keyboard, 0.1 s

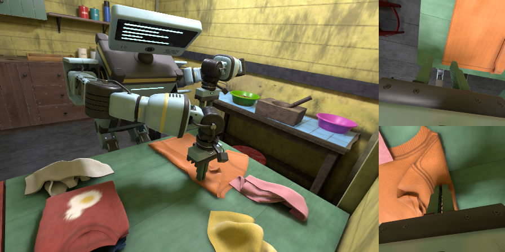R 89 406 502, 1 100 1, -76 1 -65, 4. L 105 292 808, 0 100 0, -76 0 -65, 36. Base. Camera 1203, 5 41 91, 99 -12 0

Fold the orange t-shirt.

R> a2 f1 s1 z3
